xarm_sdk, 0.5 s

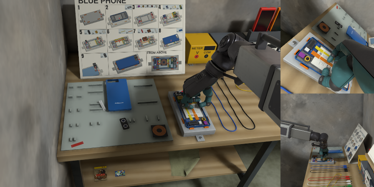R 295 -520 29, -15 -2 -99, 91 40 -15, 5, tips 17 30 104, 18 63 105, 7 36 87, -8 31 78, -18 32 70. Base. Camera 356 107 588, 15 -74 -65, -97 -25 6
arm.set_servo_cartesian([295.0, -519.5, 28.7, -171.6, -2.1, 113.3])
arm.set_gripper_position(46)
arm.move_thumb(17.4, 29.5, 104.5)
arm.move_index(18.1, 63.1, 105.2)
arm.move_middle(6.6, 36.1, 86.8)
arm.move_ring(-8.4, 31.1, 78.4)
arm.move_little(-18.2, 32.0, 70.2)
base.move(0.0, 0.0, 0.0)

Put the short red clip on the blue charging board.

arm.set_servo_cartesian([361.0, -471.0, 52.2, -173.1, -1.3, 118.1])
arm.set_gripper_position(164)
arm.move_thumb(17.0, 22.5, 104.2)
arm.move_index(16.9, 74.1, 105.9)
arm.move_middle(6.4, 36.0, 86.5)
arm.move_ring(-8.4, 31.1, 77.5)
arm.move_little(-17.9, 31.9, 70.8)
base.move(0.1, 0.0, 0.0)
